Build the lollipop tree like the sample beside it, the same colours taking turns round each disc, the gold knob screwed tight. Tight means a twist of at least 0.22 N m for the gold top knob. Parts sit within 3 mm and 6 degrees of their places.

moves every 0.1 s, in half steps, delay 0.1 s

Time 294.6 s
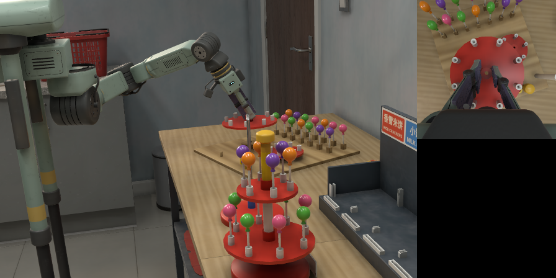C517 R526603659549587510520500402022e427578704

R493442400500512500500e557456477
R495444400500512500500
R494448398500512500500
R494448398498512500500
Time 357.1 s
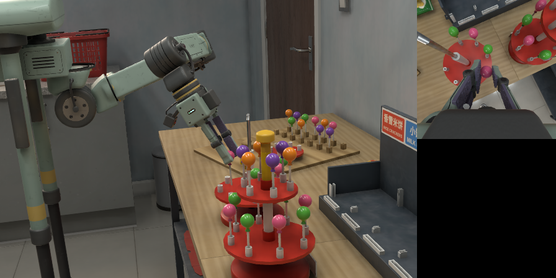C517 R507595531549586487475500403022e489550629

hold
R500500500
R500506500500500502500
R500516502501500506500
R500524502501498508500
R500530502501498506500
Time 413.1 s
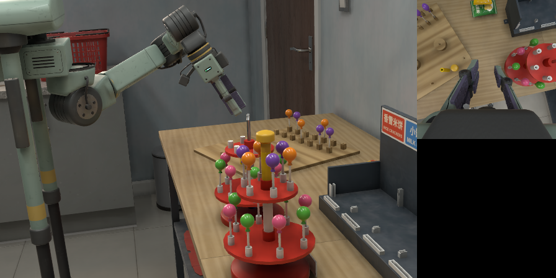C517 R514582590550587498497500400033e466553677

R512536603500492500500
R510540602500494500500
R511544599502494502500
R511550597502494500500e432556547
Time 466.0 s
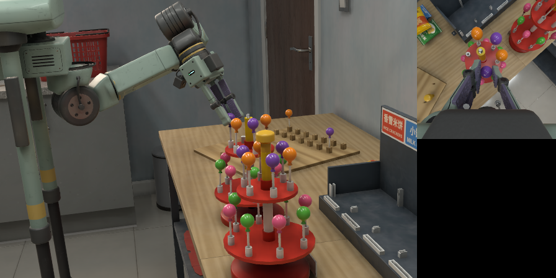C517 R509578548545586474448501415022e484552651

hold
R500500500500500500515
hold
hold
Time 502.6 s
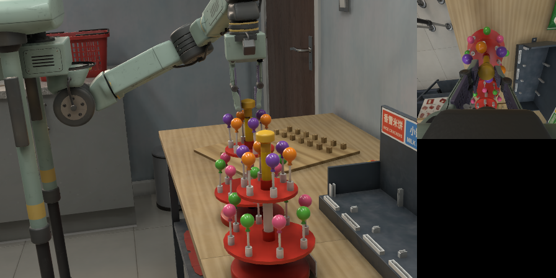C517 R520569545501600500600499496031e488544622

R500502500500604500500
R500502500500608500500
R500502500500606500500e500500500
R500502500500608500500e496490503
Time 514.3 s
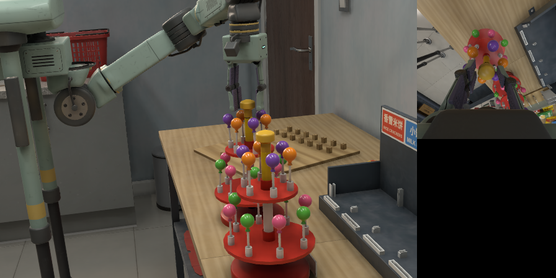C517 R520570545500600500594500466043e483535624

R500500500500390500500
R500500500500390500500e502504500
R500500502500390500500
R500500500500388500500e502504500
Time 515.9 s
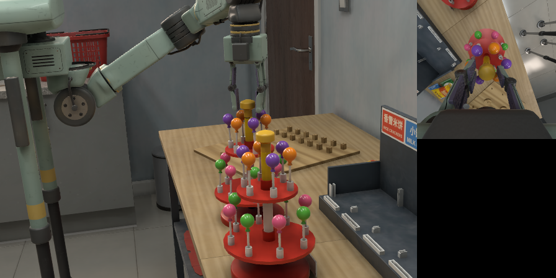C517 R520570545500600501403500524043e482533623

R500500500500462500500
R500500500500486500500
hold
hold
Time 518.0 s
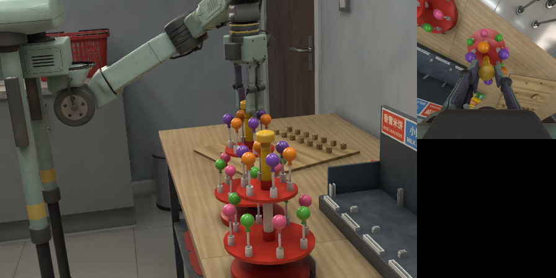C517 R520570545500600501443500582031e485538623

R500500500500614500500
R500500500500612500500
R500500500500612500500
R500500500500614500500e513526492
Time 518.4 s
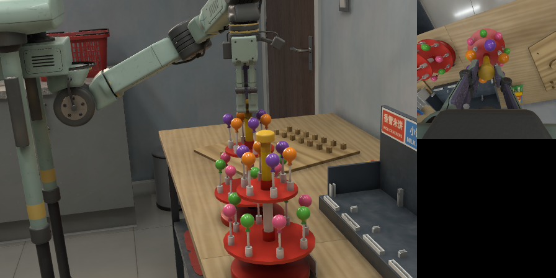C517 R520570545501600500519500598031e487542623

R500500500500612500500e504508497
R500500500500610500500
R500500500500610500500
R500500500500610500500e502500500
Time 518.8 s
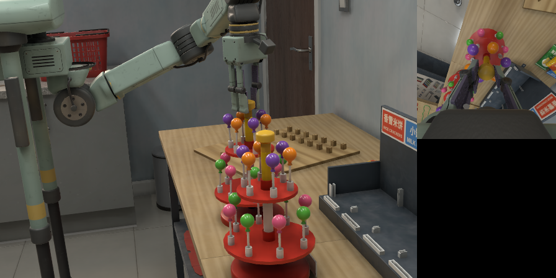C517 R520570545501600500585500553031e488545622

R500500500500612500500e496488503
R500500500500614500500
R500500500500612500500e500502500
R500500500500612500500e498494500
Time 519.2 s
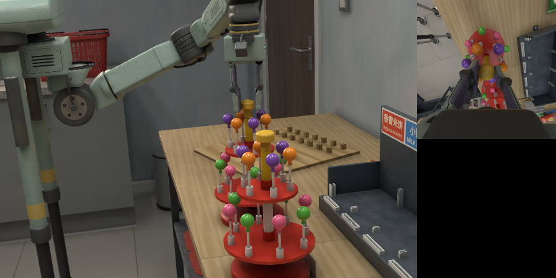C517 R520570545500600499597500475031e488545622

R500500500500610500500
R500500500500612500500
R500500500500610500500e498496500
R500500500500610500500
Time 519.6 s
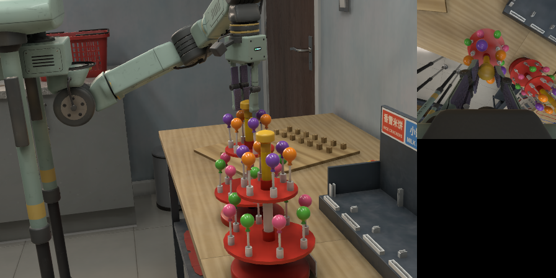C517 R520570545500600499548500412031e489546622

R500500500500610500500e502502498
R500500500500612500500e498494500
R500500500500614500500
R500500500500602500500
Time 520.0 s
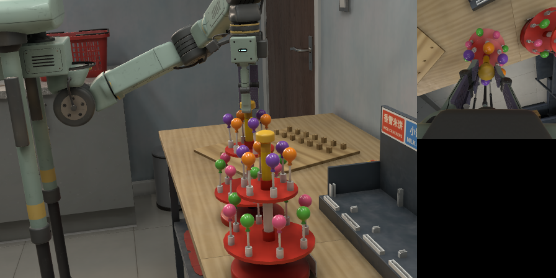C517 R520570545499600500470500405031e488544622

R500500500500584500500
R500500500500554500500
R500500500500526500500
hold
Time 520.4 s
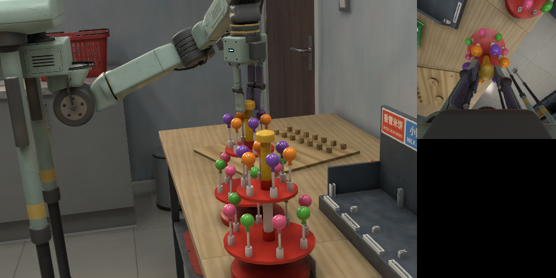C517 R520570545499600500422500438031e489546621

hold
R500500500500500500512
hold
hold
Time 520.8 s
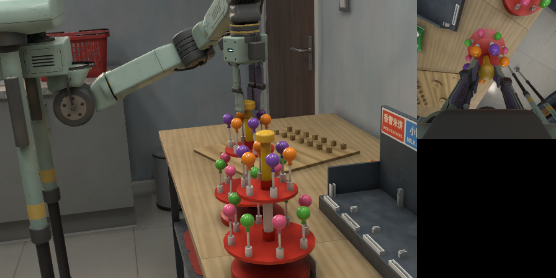C517 R520570545499600500420500440031e489546621

hold
hold
hold
R500500500500496500500
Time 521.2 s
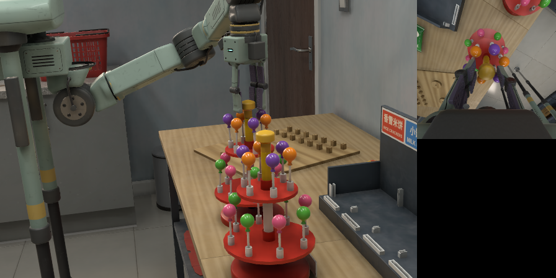C517 R520570545499600500420500440043e489546621

R500500500500474500500
R500500500500448500500
R500500500500420500500
R500500500500402500500
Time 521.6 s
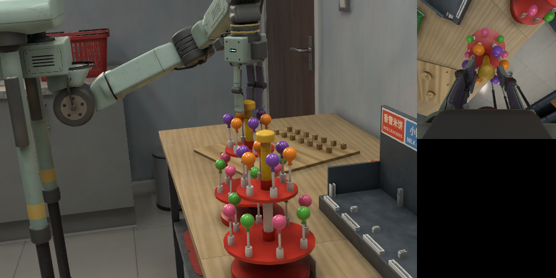C517 R520570545499600500437500422043e489546621

R500500500500390500500
R500500500500388500500
R500500500500386500500e485472508
R500500500500388500500
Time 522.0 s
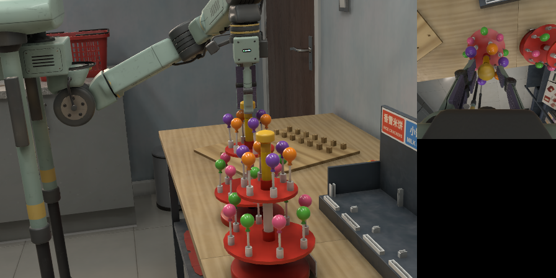C517 R520570545500600500511500401043e487542622

R500500500500388498500
R500500500500388500500
R500498500500388500500
R502498500500388500500e498496502
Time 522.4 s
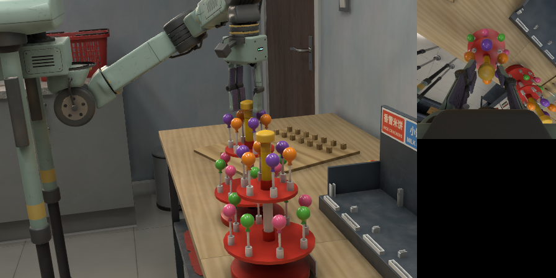C517 R520570545500600500579500439043e484536624

R500500500500386500500
R502502500500388500500e504506501
R500500502500388498500
R500500500500390500500e498496502
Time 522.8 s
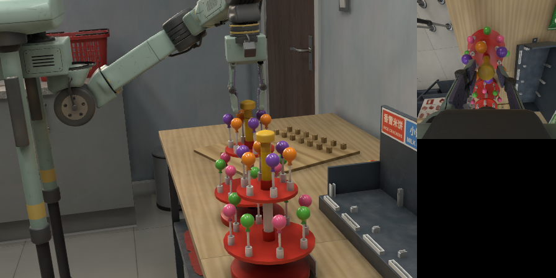C517 R520570545500600500599500517043e483535623

R500498500500390500500e502502500
R500500500500388500500
R500502500500390500500e502504500
R500500500500388500500
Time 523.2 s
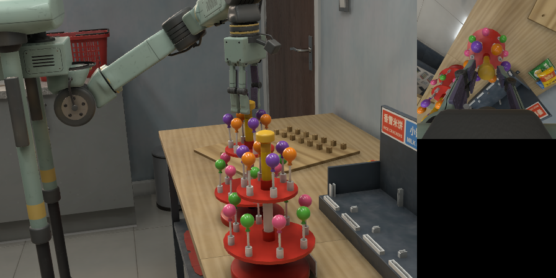C517 R520570545500600500557499582043e483535624

R500500500500386500500e504504497
R500498500500388500500e502504500
R500500500500388500500
R500500500500390500500e500500500
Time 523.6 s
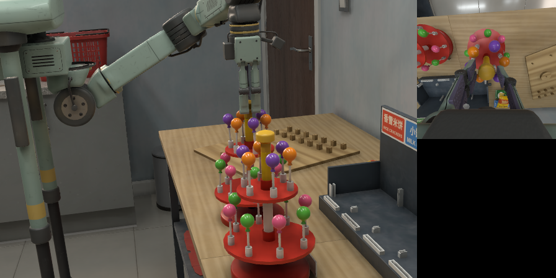C517 R520570545500600500479500598043e483535623

R500500500500386500500
R500502500500388500500e502504500
R500500500500390500500e502504500
R500500500500392500500
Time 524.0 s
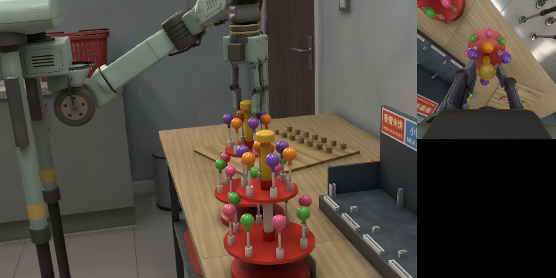C517 R520570545500600500415500552043e483534623

R500500500500406500500
R500498500500430500500
R500500500500462500500
hold
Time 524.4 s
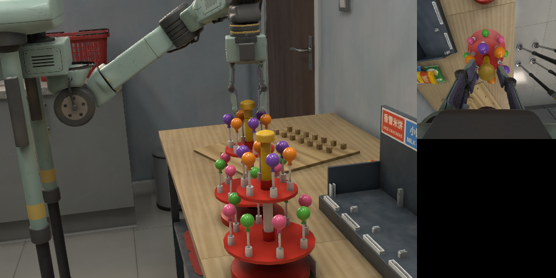C517 R520570545500600500400500495043e482532623

R500500500500498500500
hold
R500500500500500500460
R500500500500500500460
R500500500500500500460
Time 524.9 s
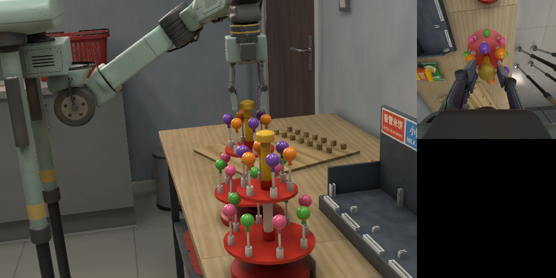C517 R520570545500600500400500492042e481532623

R500500500500500500460
hold
hold
hold
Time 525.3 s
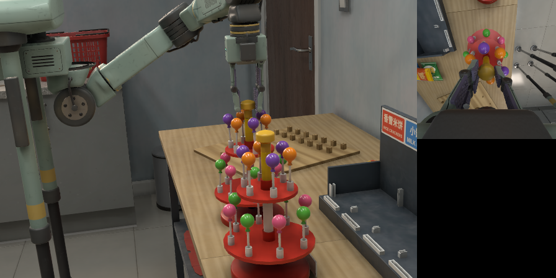C517 R520570545500600500400500492032e481532623

hold
R500500500500504500500
R500500500500524500500
R500500500500552500500
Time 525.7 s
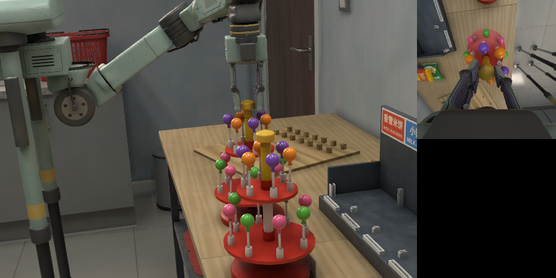C517 R520570545500600500400500495031e481532623

R500500500500580500500
R500500500500600500500
R500500500500608500500e518530497
R502500500500614500500
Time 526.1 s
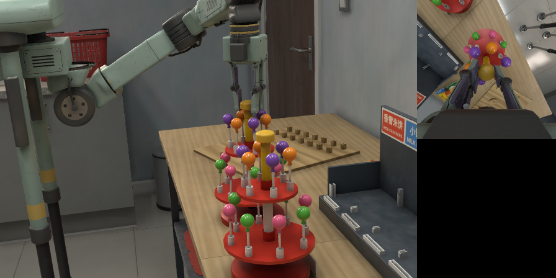C517 R520570545500600501415500553031e483535623

R502500500500612500500
R502500500500614500500
R502500500500612500500
R502500500500610500500
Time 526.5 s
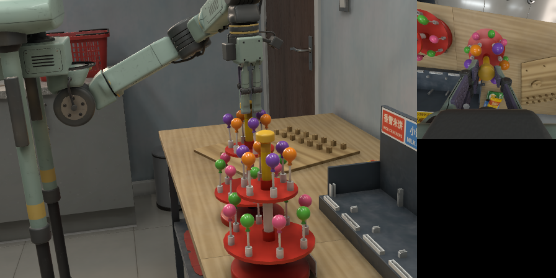C517 R520570545500600501481500598031e486540623

R502500500500610500500
R502500500500614500500
R502500500500614500500e502504500
R502500500500612500500
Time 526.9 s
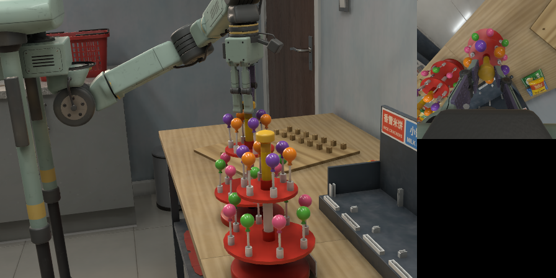C517 R520570545501600500558500582031e488544622

R502500500500612500500
R502500500500612500500e500498500
R502500498500610500500e496490503
R502500498500610500500
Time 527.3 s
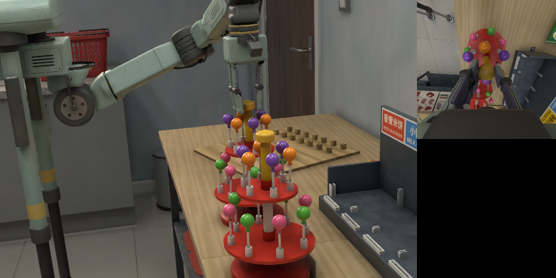C517 R520570545500600500599500514031e488545622

R500500498500612500500
R500500500500612500500e498494500
R500500498500612500500
R500500498500614500500e500498500
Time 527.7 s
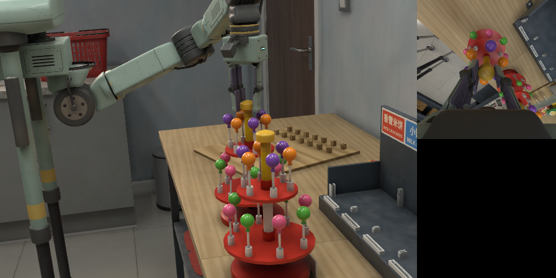C517 R520570545500600499579500439031e488545622

R500500500500614500500e498494500
R500500500500612500500
R500500500500612500500
R500500500500612500500e498496500
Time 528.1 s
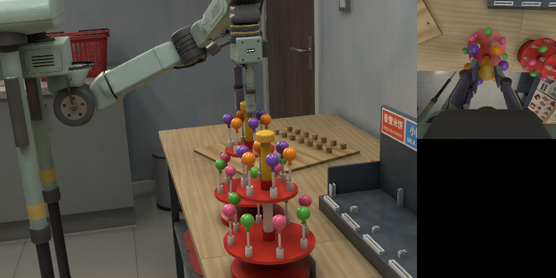C517 R520570545500600500510500400031e488545622

R500500500500614500500
R500500500500608500500
R500500500500592500500
R500500500500570500500
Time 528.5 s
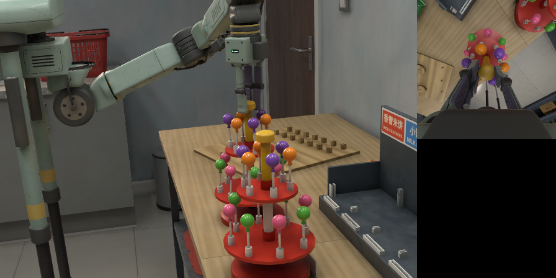C517 R520570545499600500436500423031e489546622

R500500500500538500500
hold
R500500500500502500500
hold
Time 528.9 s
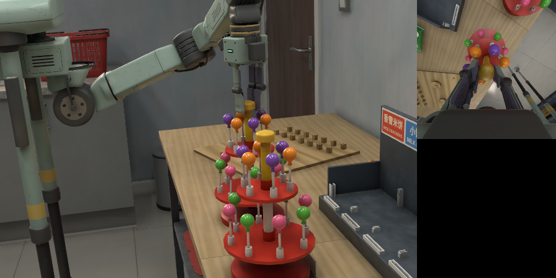C517 R520570545499600500420500440031e489547621

hold
R500500500500500500512
hold
hold
hold
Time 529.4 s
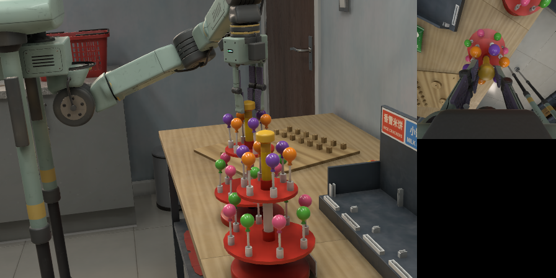C517 R520570545499600500420500441035e489547621

R500500500500496500500
R500500500500476500500
R500500500500450500500
R500500500500422500500
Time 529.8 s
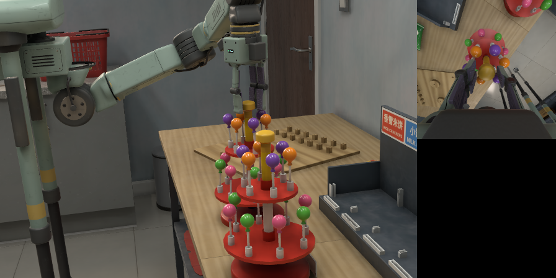C517 R520570545499600500424500435043e489547621

R500500500500402500500
R500500500500392500500
R500500500500390500500e487474510
R500500502500388500500
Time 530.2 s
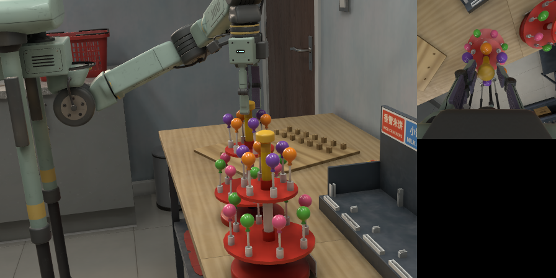C517 R520571545500600500469500405043e488544622

R500498502500392500500
R500500500500390500500
R500500500500390500500
R500500500500388500500
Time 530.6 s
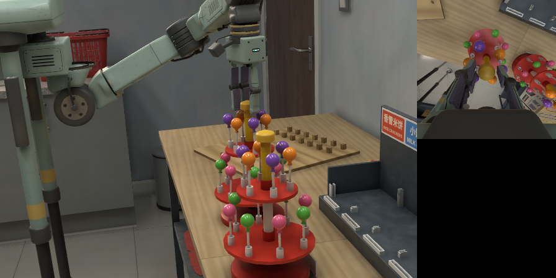C517 R520571545500600500555500417043e485539623

R500500500500390500500e492488503
R502500500500388498500e498496502
R500500500500388500500
R500500500500390500500e500500500
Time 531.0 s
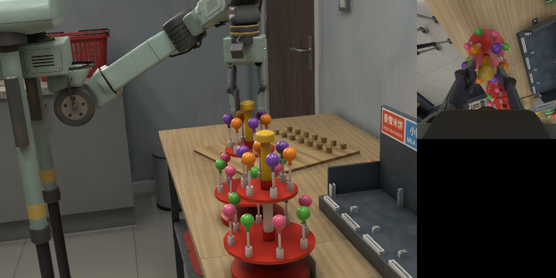C517 R520571545501600500598499483043e484536624

R500498500500390500500
R500500500500388500500e502504500
R500500500500388500500e502504500
R500502500500390500500e500500500
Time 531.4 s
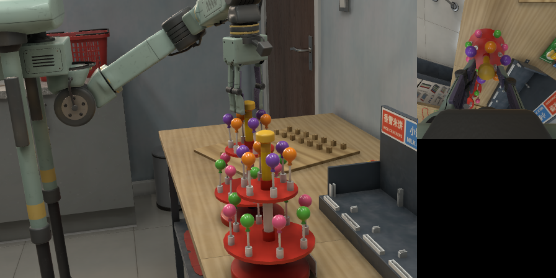C517 R520570545500600500581500559043e483535624

R500500500500392500500e502502500
R500498500500390500500
R500500500500390500500e500500498
R500500500500390500500e500502500
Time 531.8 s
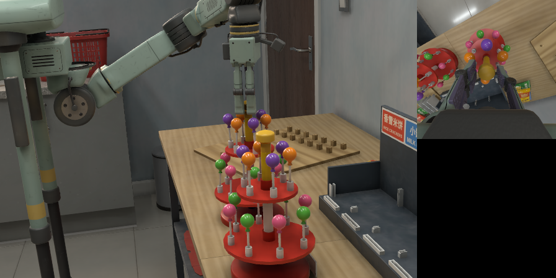C517 R520570545500600500524500597043e483535623

R500500500500394500500
R500500500500410500500e504504499
R500500500500430500500
R500502500500462500500
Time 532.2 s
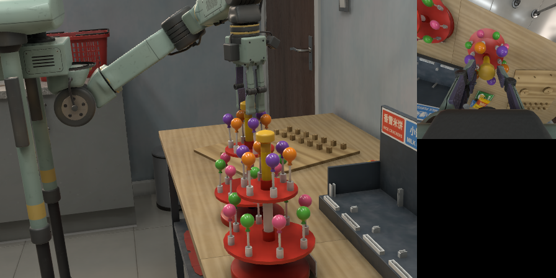C517 R520570545500600500443500582043e483535623

hold
hold
hold
R500500500500500500460
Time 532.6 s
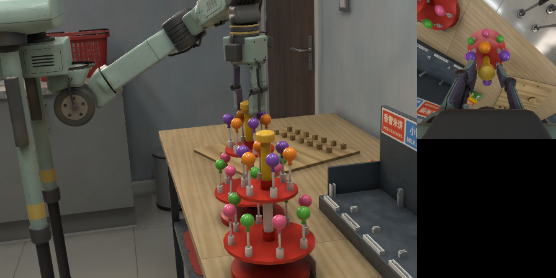C517 R520570545500600500430500572043e483535623

R500500500500500500460
R500500500500500500460
R500500500500500500464
hold
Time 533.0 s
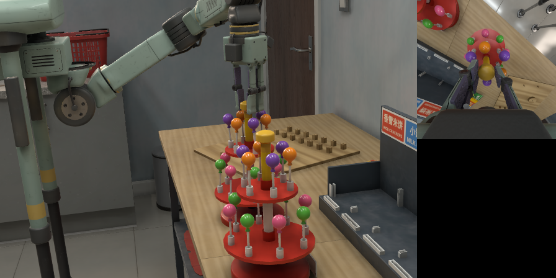C517 R520570545500600500430500572032e483535624

hold
hold
hold
R502500500500504500500
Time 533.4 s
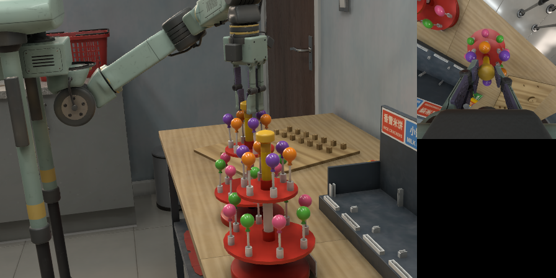C517 R520570545500600500430500572031e483535624

R502500500500522500500
R502500500500546500500
R502500500500574500500
R502500500500592500500e514526496
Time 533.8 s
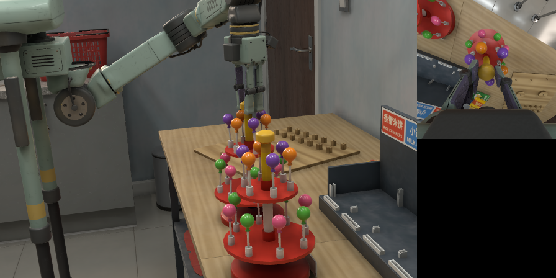C517 R520570545500600500448500586031e484536623

R502500500500602500500
R502500500500604500500
R502500500500604500500
R502500500500604500500
